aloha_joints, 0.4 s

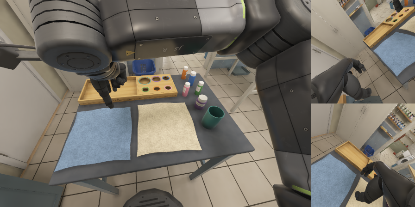R joints 128 8 -86 105 -98 93 -87, 429 76 207, 0 0 -100, 100 6 0, 53, tips 15 13 124, 24 80 126, 6 82 125, -10 40 66, -21 39 60. L joints 81 118 -41 135 106 -71 22, 306 391 189, 0 0 -100, -100 7 0, 53, tips 15 -13 124, 24 -80 126, 6 -81 125, -10 -40 66, -21 -39 60. Torso joints 169. Base. Head -9 37. Camera 169 -11 447, 66 -12 -74, -15 -99 3
[1.422, 2.054, -0.718, 2.364, 1.849, -1.233, 0.388, 0.55, 0.015, -0.013, 0.124, 0.024, -0.080, 0.126, 0.006, -0.081, 0.125, -0.010, -0.040, 0.066, -0.021, -0.039, 0.060, 2.242, 0.140, -1.500, 1.834, -1.713, 1.621, -1.512, 0.55, 0.015, 0.013, 0.124, 0.024, 0.080, 0.126, 0.006, 0.082, 0.125, -0.010, 0.040, 0.066, -0.021, 0.039, 0.060, 0.169, 0.000, 0.000, 0.000, -0.156, 0.654]

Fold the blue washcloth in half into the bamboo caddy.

[1.266, 1.833, -0.810, 2.451, 1.518, -1.106, 0.611, 0.47, 0.015, -0.015, 0.124, 0.024, -0.078, 0.125, 0.007, -0.079, 0.125, -0.010, -0.041, 0.066, -0.021, -0.039, 0.059, 2.129, 0.154, -1.604, 1.947, -1.861, 1.531, -1.443, 0.46, 0.015, 0.016, 0.124, 0.024, 0.078, 0.125, 0.006, 0.078, 0.125, -0.011, 0.040, 0.066, -0.021, 0.039, 0.059, 0.169, 0.000, 0.000, 0.000, -0.155, 0.653]
